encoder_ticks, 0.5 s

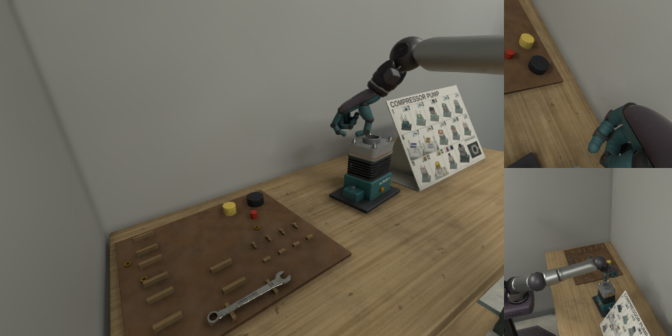R joints 57 54 75 64 -33 62 -33, 652 -137 193, 0 -1 -100, 84 55 -1, 12, tips 17 28 107, 17 66 108, 6 44 74, -10 40 66, -22 39 60. Torso joints 594. Base. Camera 183 429 417, 82 -42 -40, -48 -87 -9
2691,2658,2903,2780,1677,2755,1673,12,17,28,107,17,66,108,6,44,74,-10,40,66,-22,39,60,594,0,0,2048

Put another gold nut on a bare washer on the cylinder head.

2614,2598,2853,2969,1644,2571,1858,12,17,28,107,17,66,108,6,44,74,-10,40,65,-21,39,59,594,0,0,2048
